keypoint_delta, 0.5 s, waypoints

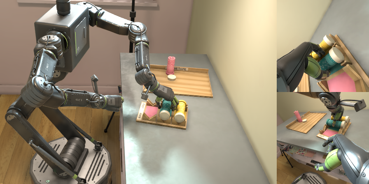R -73 986 1360, -9 70 71, 99 0 13, 43, tips 15 7 125, 15 86 125, 6 44 74, -10 40 66, -22 39 60. L 196 1018 1382, 14 96 24, -98 9 18, 54, tips 15 -12 124, 24 -81 126, 7 -81 125, -10 -40 66, -22 -39 59. Base. Camera 1081, 3 56 83, 100 -5 0

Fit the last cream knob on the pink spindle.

R500500500500500501500500501t500499500m500500500r500500500l500500500 L514466581494500498501504478t500503500i500497500m500497500r500500500l501500501 B500500500
